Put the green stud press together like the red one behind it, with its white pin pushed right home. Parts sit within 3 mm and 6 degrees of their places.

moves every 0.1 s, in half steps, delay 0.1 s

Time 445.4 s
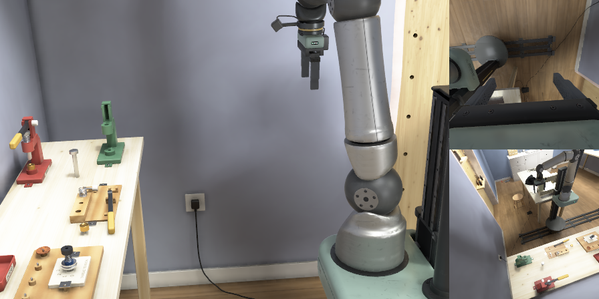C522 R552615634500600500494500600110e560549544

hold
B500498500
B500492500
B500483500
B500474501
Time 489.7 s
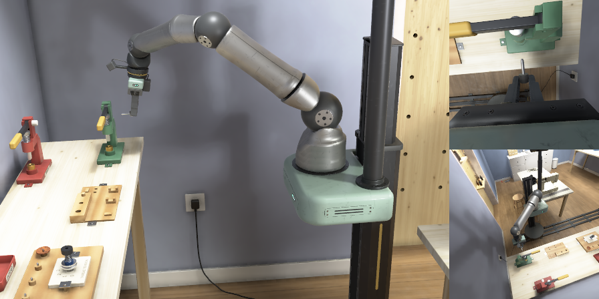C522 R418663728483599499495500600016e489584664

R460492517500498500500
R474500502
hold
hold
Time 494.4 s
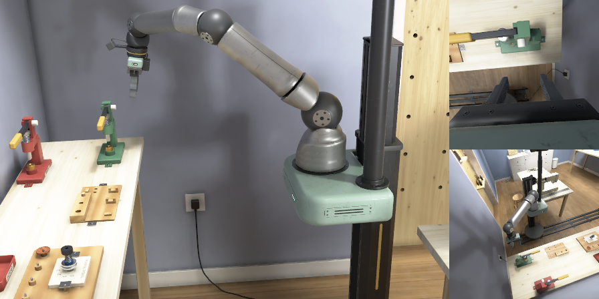C522 R419648735484599499495500600060e491582671

hold
hold
hold
hold
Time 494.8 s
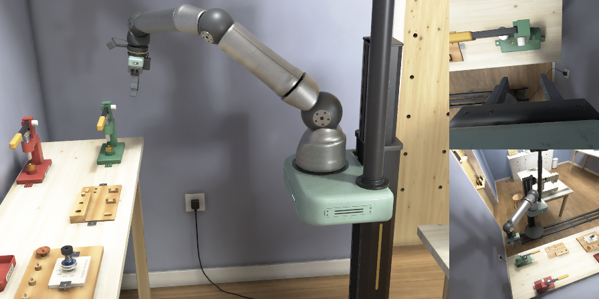C522 R419648735484599499495500600060e492582670

hold
hold
hold
hold
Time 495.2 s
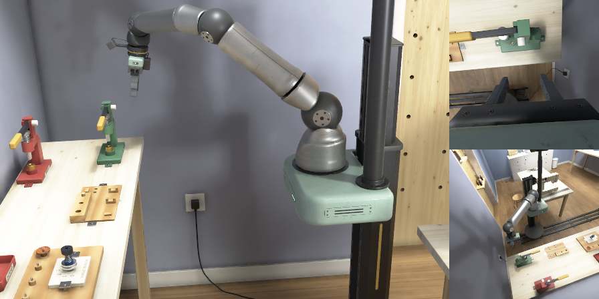C522 R419648735484599499495500600060e492582670

hold
hold
hold
hold
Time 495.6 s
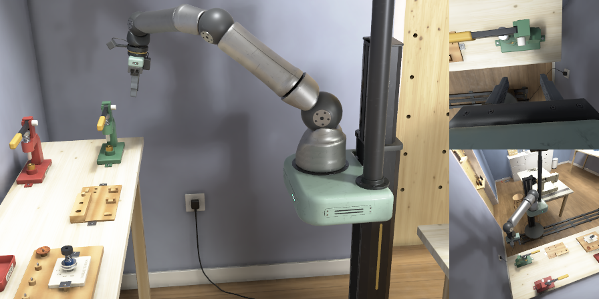C522 R419648735484599499495500600060e492582670

done
